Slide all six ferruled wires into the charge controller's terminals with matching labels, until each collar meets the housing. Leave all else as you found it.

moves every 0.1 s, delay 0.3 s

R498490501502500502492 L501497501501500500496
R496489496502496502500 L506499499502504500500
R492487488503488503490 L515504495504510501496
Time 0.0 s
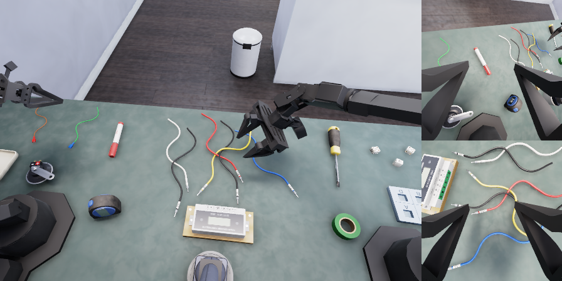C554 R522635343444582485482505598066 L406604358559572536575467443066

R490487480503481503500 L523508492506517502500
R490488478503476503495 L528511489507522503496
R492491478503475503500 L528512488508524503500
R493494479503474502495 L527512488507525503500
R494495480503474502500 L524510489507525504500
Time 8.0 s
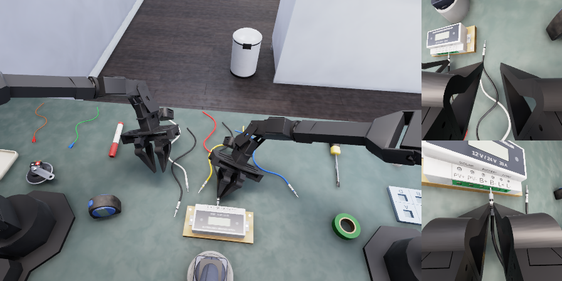C554 R507654315457574448412454508004 L467636327519578441410538520024

R494479498502500504500
R496479502502501504500
R496479503
hold
hold
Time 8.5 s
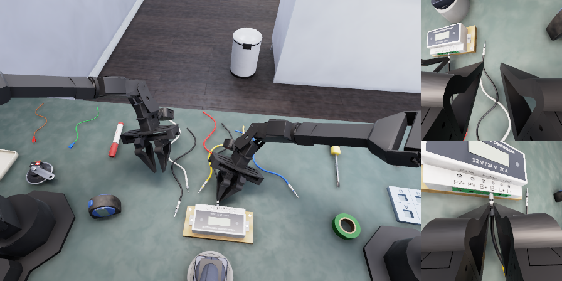C554 R506654313457574448412454508004 L467636327519578441410538520024

R496479504502501504510
R496479504502501504508
hold
R496480503
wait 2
R502471503502502503500
R507463504501503500505
R506461510499507495500
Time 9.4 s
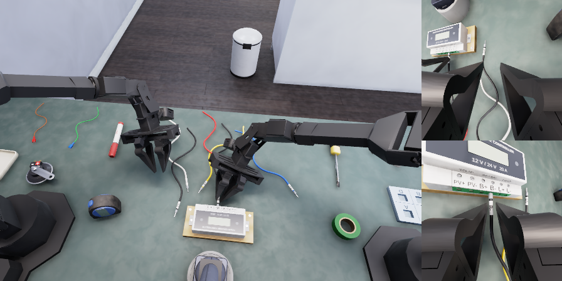C554 R506653313456574448412454509012 L467636327519578441410538520024

R500465516497511490507
R489471521497515487500
R481474523497516486504
R477483523496517485500
R476492521495516484500
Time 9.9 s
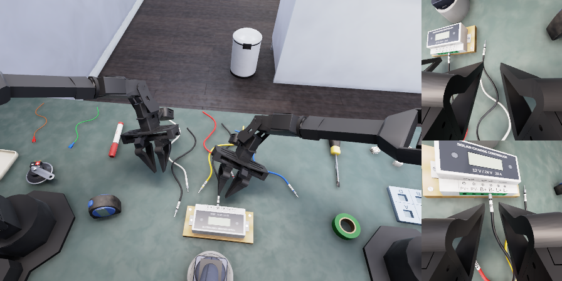C554 R508648315459575449409463519020 L467636327519578441410538520024

R476500521495516484500
R476505520496516485500
R480513517497514487500
R485519512498512490500
R492520506499507494500
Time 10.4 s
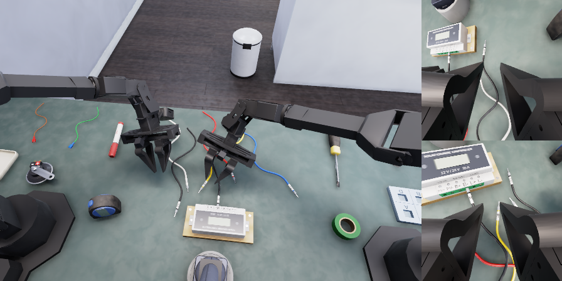C554 R502644323465580452410484540024 L468636327519578441410538520024

R496516501499503497500
R497507500500501500500
R497501500
hold
hold
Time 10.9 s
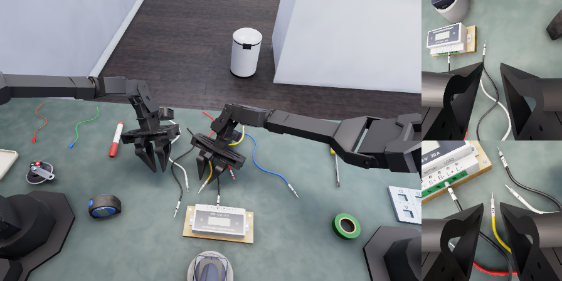C554 R498653326470583453415500553024 L468636327520578441410538520024

R498501502501500501495
R499507503
R499511504
R498511504
hold
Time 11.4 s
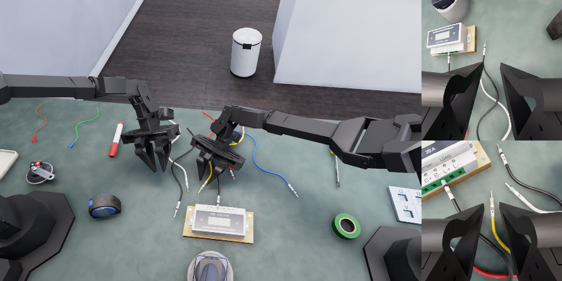C554 R498654327470583453416500554019 L468636327520578441410538520024

R498502503
R498499503501501502496
hold
hold
hold
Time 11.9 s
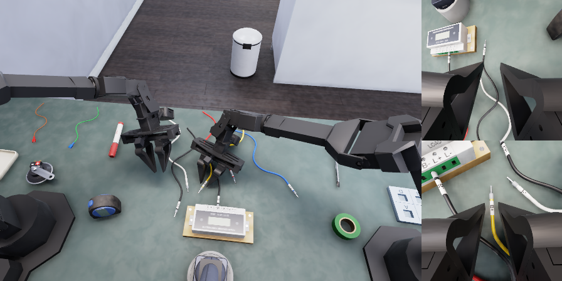C554 R498658327471583453416500553019 L468636327520578441410538520024

R498500503502500501484
hold
hold
hold
hold
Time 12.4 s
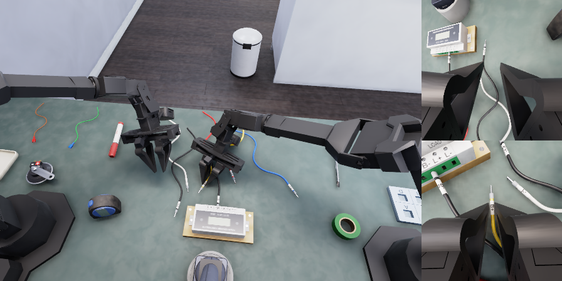C554 R498658327470583453416500554005 L468636327520578441410538520024

hold
R494477505503499505500
R493458506505496508500
R495448505506492512500
R499442503507488516500
R504444503508486520500
R510453502508485521500
R515463501508485520500
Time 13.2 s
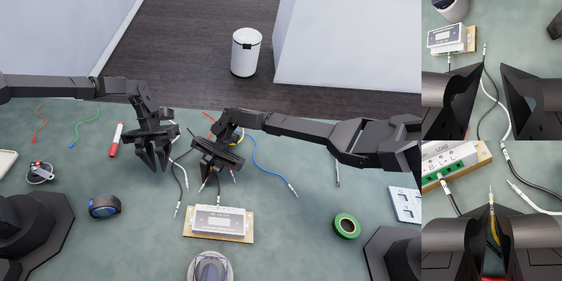C554 R498655327470583452413496549005 L468636327520578441410538520024

R518470501508485520500
R520476501508485520500
R521482500507485520500
R519497496505486518500
R515509492504487515500
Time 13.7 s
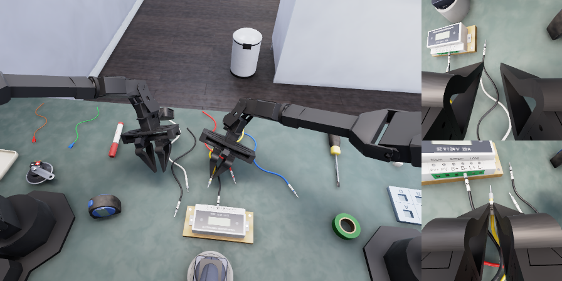C554 R503647326462578450408474528005 L468636327520578441410538520024

R507505487504491512500
R500495485505495509500
R496488485
R494482487
R494479492
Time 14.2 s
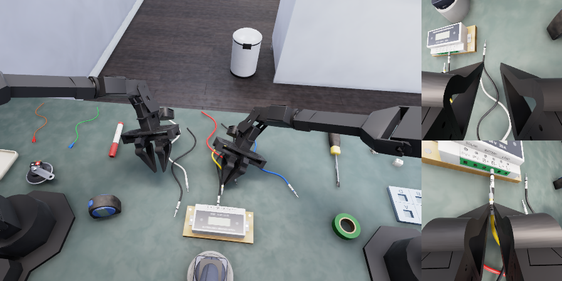C554 R510653323458573446411456510005 L468636327520578441410538520024

R495480496503500505500
hold
hold
hold
R496479498
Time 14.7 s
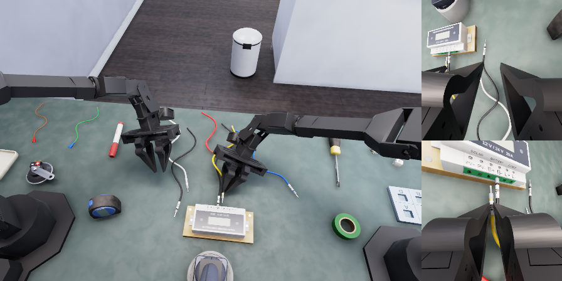C554 R510654319458573446411455509005 L468636327520578441410538520024

R496479494
R496479494
hold
hold
R496480501
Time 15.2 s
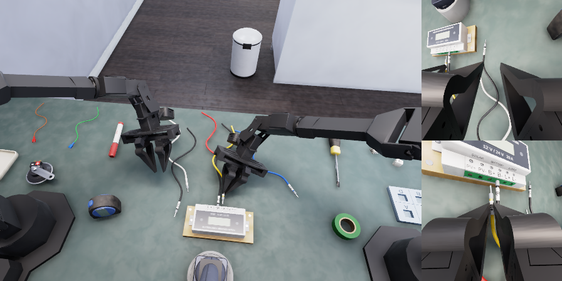C554 R510653317457573446411455509005 L468636327520578441410538520024

hold
R496480500
R496481498
R496481496
R495481494
R494481491
R493481488
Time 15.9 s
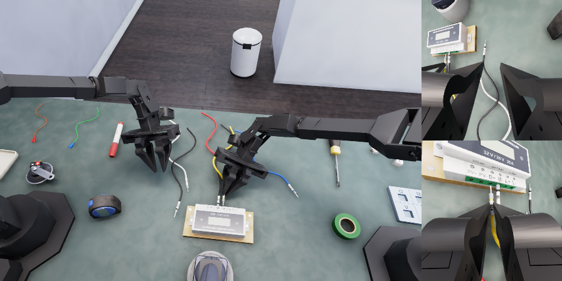C554 R510653316457573446411455509005 L468636327520578441410538521024

R492481487
R491481488502499504500
hold
R492481493
R495481499502500504500
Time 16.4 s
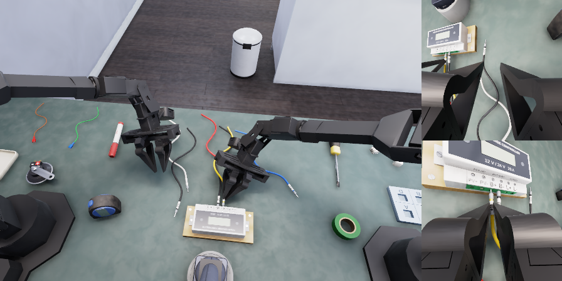C554 R510653314457573447411455509005 L468636327520578441410538521024

R496480503502502504500
R497480504
hold
hold
hold
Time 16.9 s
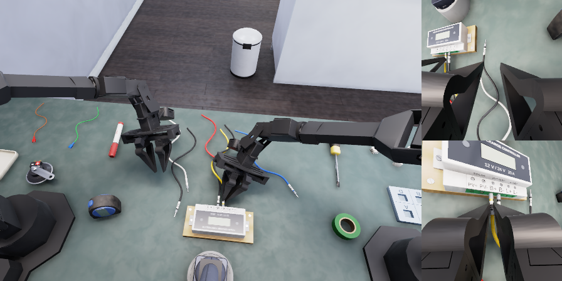C554 R510653312457573447411455509005 L468636327520578441410538521024

R496480504502501505510
R496480504502501505508
hold
R497481504503500504500
hold
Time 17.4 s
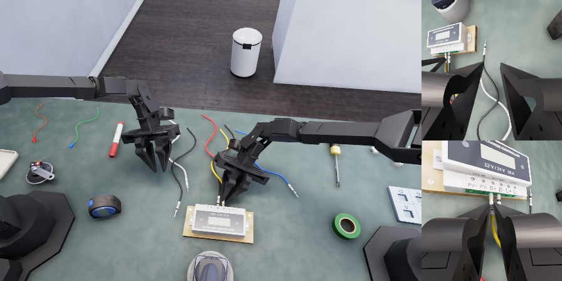C554 R510653312457573447411455510006 L468636327520578441410538521024

hold
hold
R503473503502500503500 L508497493501501502500
R509463503502499503503 L514497485501501507500
R519448506503497502500 L521497475502502513500
R528439510504494501505 L525499469502503517500
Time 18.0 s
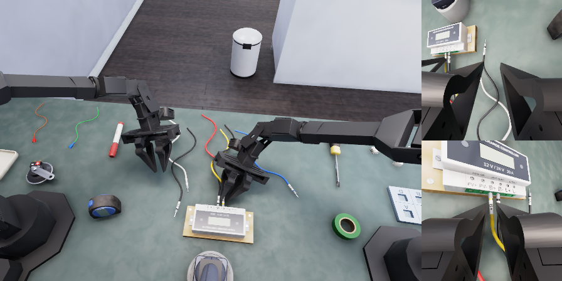C554 R510653313456572447412454510013 L468636327520578441410538521024

R541440517505489499500 L526505467503504520500
R554450525505486498504 L524512469503505520500
R562466532505483496500 L519520477503504516500
R566481537503483495500 L513525486503503511500
R564488537503485495500 L507524494502502506500
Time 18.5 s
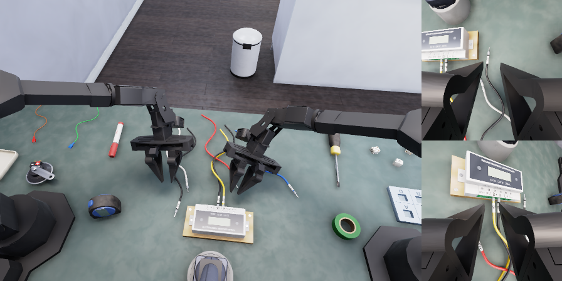C554 R518642314461573444410456505020 L474637319505581442405521522024

R560490536503487496500 L503519497501502503500
R550493532502491497500
R540495527502494498500
R525497519 L503500500
R513497512
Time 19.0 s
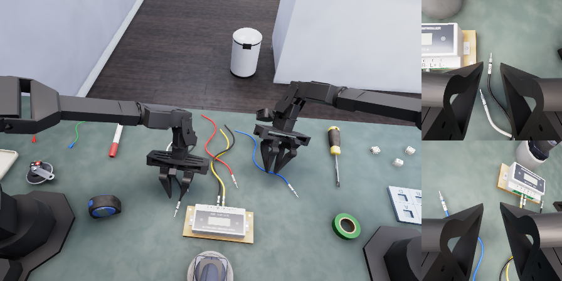C554 R542636326480577440408463484024 L477646312488582444403504526024

hold
hold
L505508499500502498495
L507517498499503497500
L507524497499503496500
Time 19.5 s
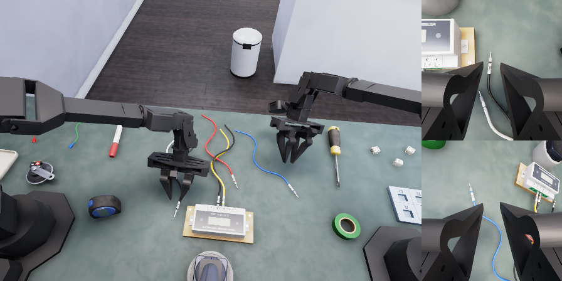C554 R553636332485578439408466480024 L477647312488582444404503526024

L506525498
L503518498500501498500
L501511498
hold
L501501498500501499496
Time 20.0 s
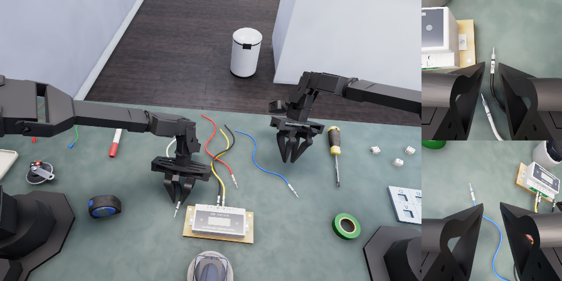C554 R553636332485578439408466479024 L479652312488582444404506529019

hold
L502501498500500499500
hold
L502501498500500499484
hold
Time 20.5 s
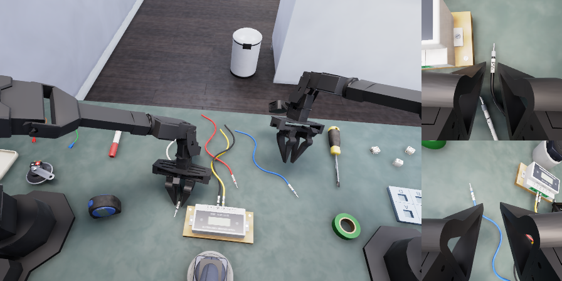C554 R553636332485578439408466479024 L479656312488582444405506529016

hold
hold
L503501498
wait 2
L504483503501500497500
L506466507502499495500
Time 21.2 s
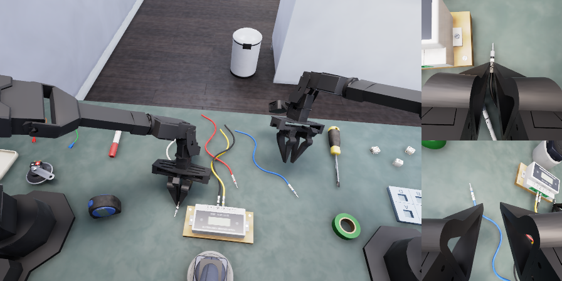C554 R553636332485578439408466479024 L478656312488582444404505529004

L510451514502498494500
L518442522502497493500
L531453532501495493500
L542471538500494495500
L554485535499493495500
L561496527498493496500
L566497516499494495500
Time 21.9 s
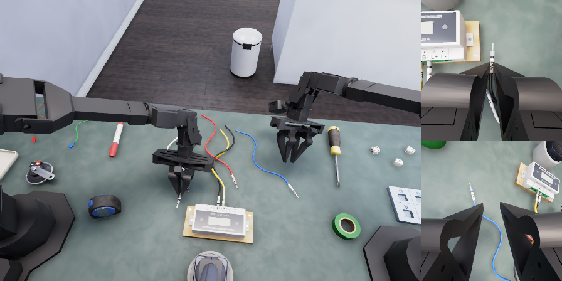C554 R553636332485578439408466479024 L481646316490582443404507527004

L566498507499494495500
L558504499500496495500
L546510493500497495500
L530503488501498494500
L518492485502499493500
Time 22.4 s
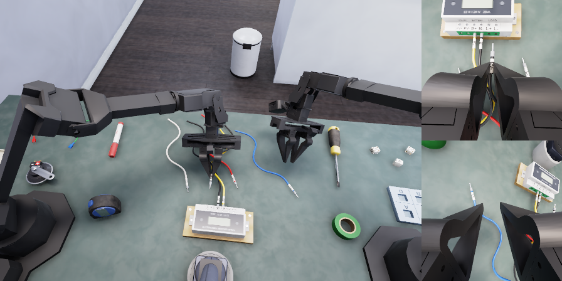C554 R553636332485578439408466479024 L503644327500582442402512517004

L510486485502500493500
L505484487
L504479491
hold
hold
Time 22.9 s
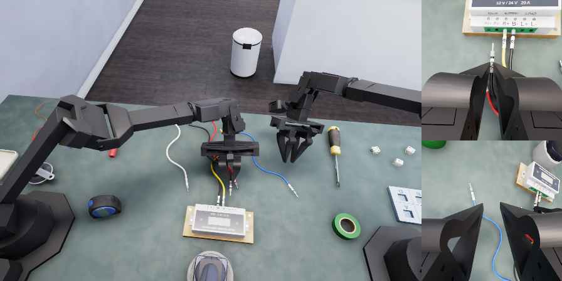C554 R553636332485578439408466479024 L514648324504582442402515514004

hold
L504474496
L502474492
L502475489
L502475487
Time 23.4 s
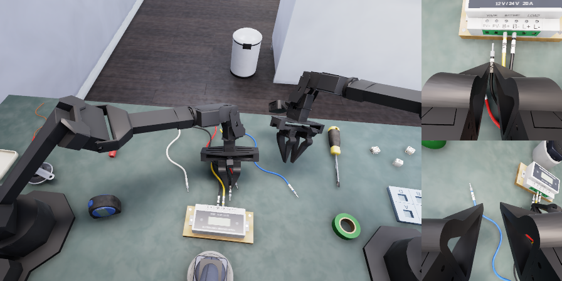C554 R553636332485578439408466479024 L514651321504581442402515514004

hold
L504475494
hold
hold
L506474498
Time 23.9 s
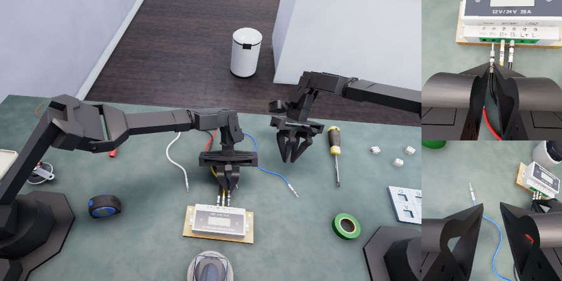C554 R553636332485578439408466479024 L513651317504581442402515514004

L506474497
L506474495
L505474493
L504474489
L504474485
L504474484
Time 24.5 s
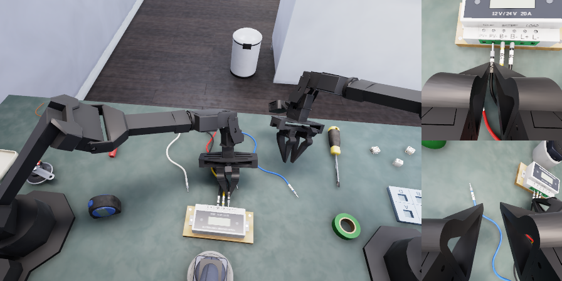C554 R553636332485578439408466479024 L513651317504582442402515515004

L505474485
hold
hold
L505474496500500495500
L505474501500499495500
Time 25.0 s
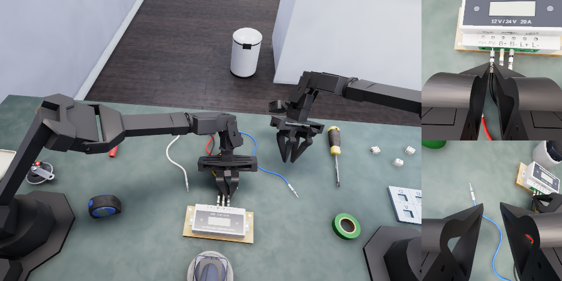C554 R553636333485578439408466479024 L512651314505582443402515514004

L504474502
hold
hold
L505475502501499495510
L505475502501499495508
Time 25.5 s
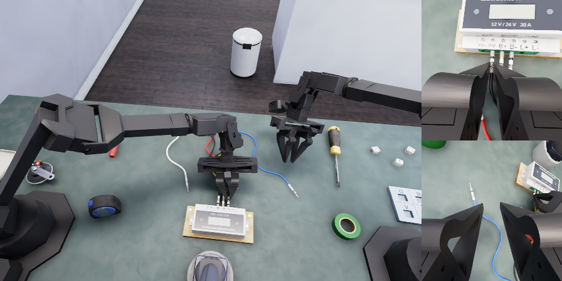C554 R553636333485578439408466479024 L512651313504582443402515514004

hold
hold
L504475502
hold
hold
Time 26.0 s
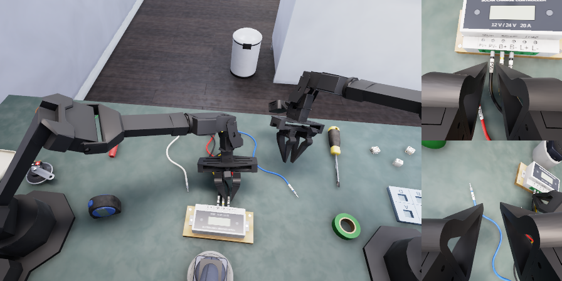C554 R553636333485578439408466479024 L512651313505582442402515513012

L503464503
R500495503 L501453505502499494503
L494441507502498491500
R498495502 L485434511503496488505
R487496501501500499500 L468439518503494485500
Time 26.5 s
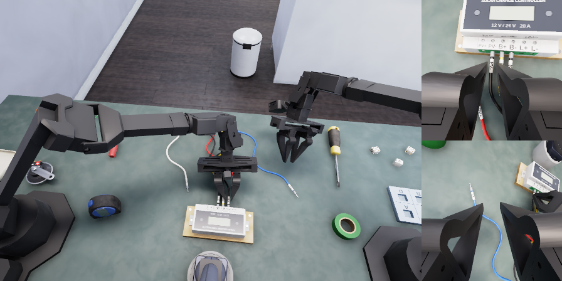C554 R553636333485578439408466479024 L512651313505582442402515513012

R473496500502500496500 L453450526503492482504
R456496498502499492500 L441463533503490481500
R442496497503498488500 L436474535503489481500
R432498497504498484500 L437481533504490483500
R428501497505498482500 L441484529504491486500
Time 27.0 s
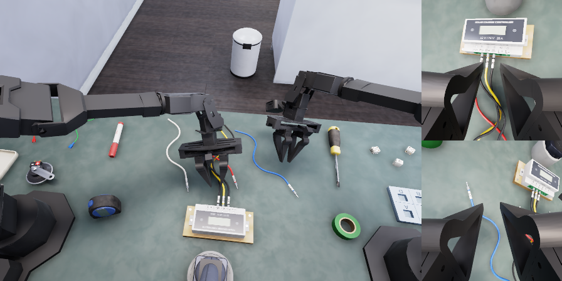C554 R549636333486579440407469480024 L501637319516581444404525509023

R434514497505497482500 L449485523503494489500
R447528497504497483500 L458486518
R465538498503497487500 L472486512
R482540498502498492500
R492531499
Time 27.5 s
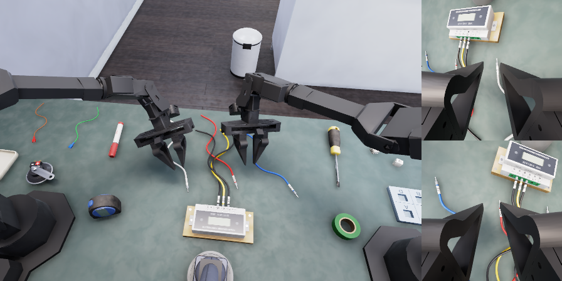C554 R525638332506582443403492478024 L478635330534578448408540500023

R497520500
R497509501501500501500
hold
hold
hold
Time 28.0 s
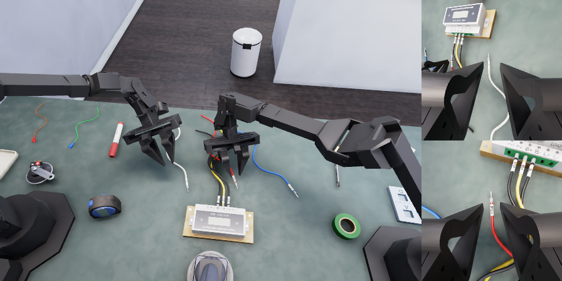C554 R519652331515582444403502476024 L473635332536578448409541498023

R499502502501500501495
R500507503501501501500
R500511503
R500511503
R500508502
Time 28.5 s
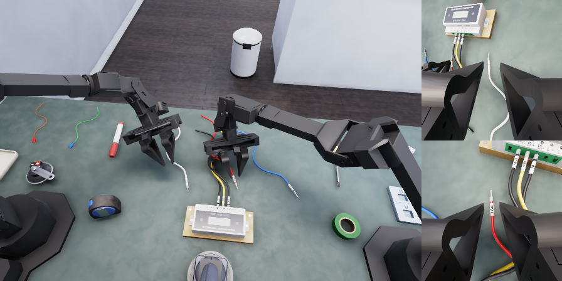C554 R519653331515582444403502476023 L473635332536578448409541498023

hold
hold
R499500502501500501496
R499501501
R498501501
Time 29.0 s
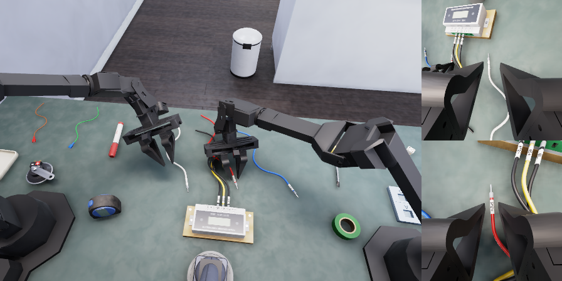C554 R519657332515582444403502477019 L473635332536578448409541498023

R498501501501500502500
R498501501501500502484
hold
hold
hold
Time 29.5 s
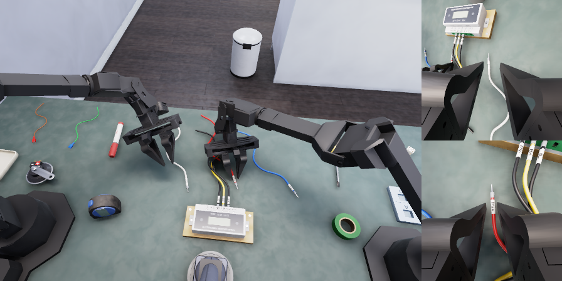C554 R520657332515582444403503478012 L473635332536578448409541498023

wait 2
R494480501502501506500
R493460503503504510500
R493450502503507516500
R493443501503511521500
R493448498503513525500
R493459492502514526500
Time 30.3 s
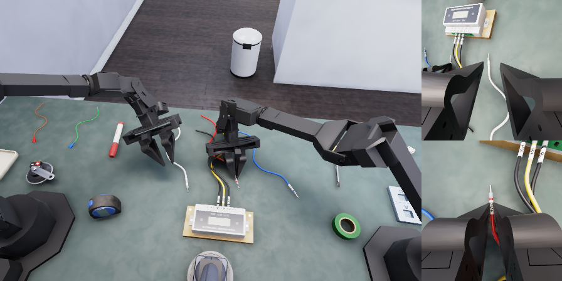C554 R520657332514581443402502479004 L473635332536578448409541498023

R493469487502514526500
R493478483502514525500 L501487500
R493488483502514525500
R494496484502514523500
R495500484502510517500
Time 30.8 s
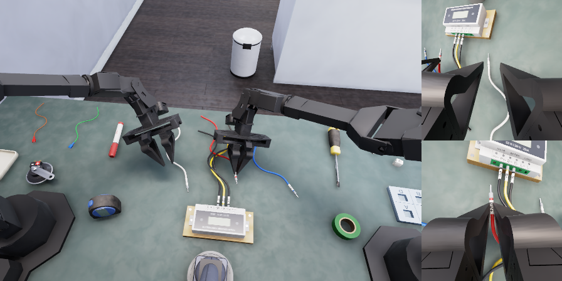C554 R519647329484580443403477494004 L473635332536578448409541498023

R495499484
R495494485
R494489487503501505500
R495485492
hold
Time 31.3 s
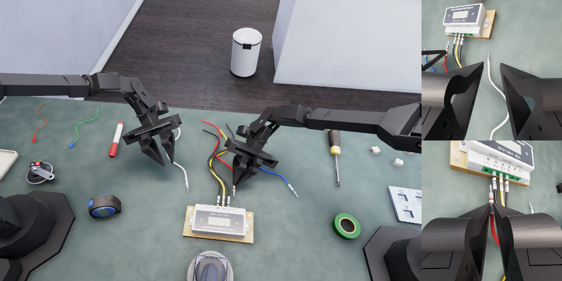C554 R518651322459573446411456508004 L473635332536578448409541498023

hold
hold
R496483499
R496483497
R496483495
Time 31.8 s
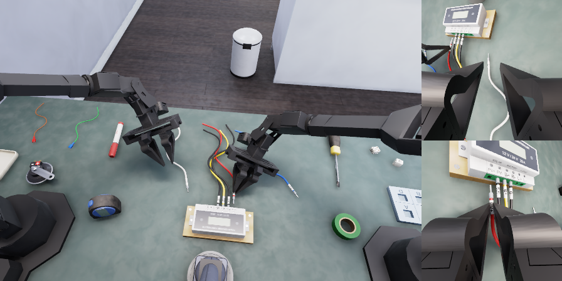C554 R517653318457573446411455509004 L473635332536578448409541498023

R495483494
hold
R495483498
hold
hold
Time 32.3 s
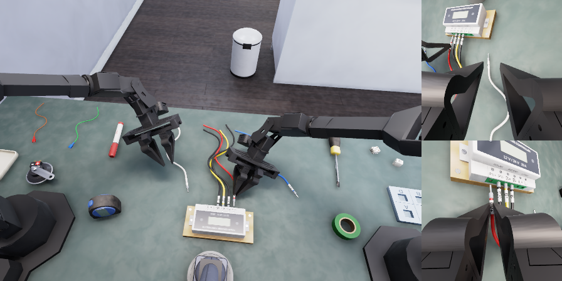C554 R518653316457573446411455509004 L473635332536578448409541498023

R495482500
R495482499
R495482497
R495482495
R494482491
R494482488
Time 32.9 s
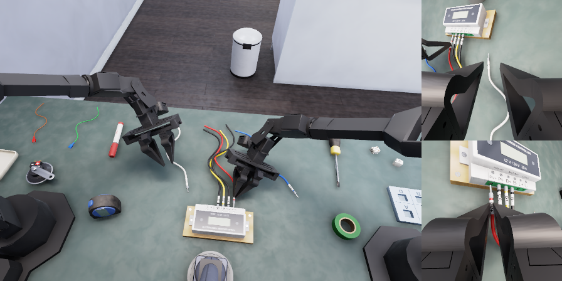C554 R517653315458573446411455509004 L473635332536578448409541498023

R493482487
R492482489502499504500
hold
R493482494
R495482499501500504500
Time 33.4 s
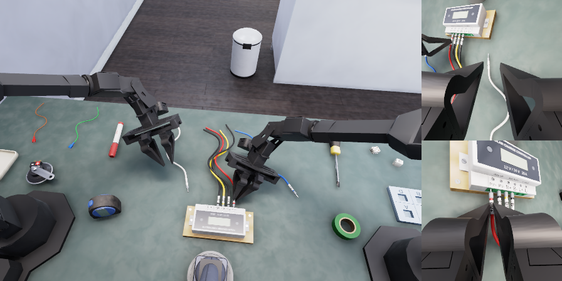C554 R517653313457573447411455509004 L473635332536578448409541498023

R496482503501501504500
R497482504501502504500
hold
R497483504
hold
R497483504502501504510
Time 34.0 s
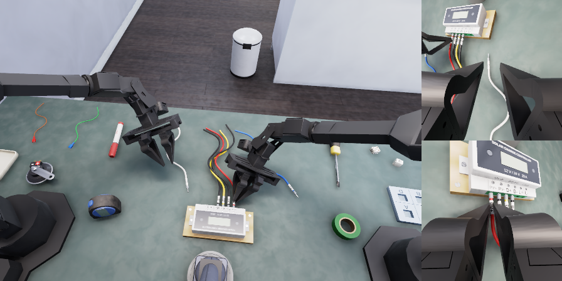C554 R517653312457573447411455509004 L473635332536578448409541498023

R497483504502501504508
hold
hold
hold
hold
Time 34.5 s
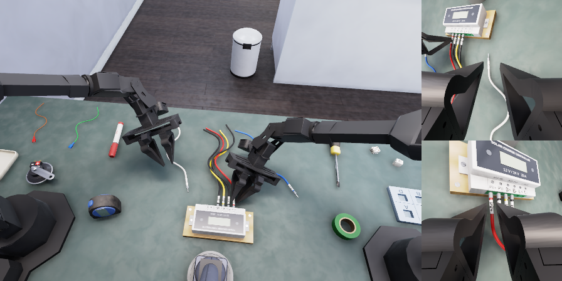C554 R517653312456573447412454510013 L473635332536578448409541498023

R503475502502500503500
R510466502502499502503
R519454505503495499500
R526448508505491496503
R534451512506487492500
R539459516507484490500
R543474518505482488500
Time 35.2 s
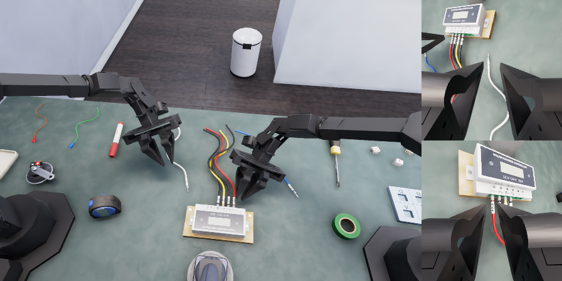C554 R520649312458573446411456510015 L473635332536578448409541498023

R545486518504481487506
R545491518503481486500
R544495518503482486500
R545499518503482485500
R545503519503482485500
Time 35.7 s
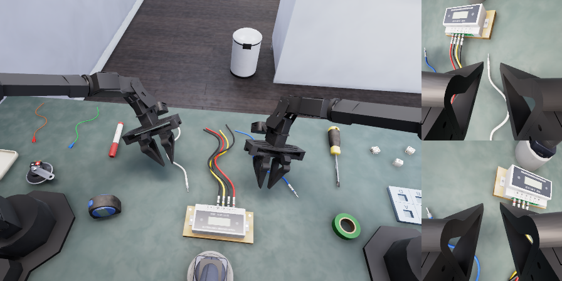C554 R537640316485580442405473486024 L473635332536578448409541498023

R544512517503483486500
R540522514503484487500
R529528510502488490500
R517530504501491493500
R507525501
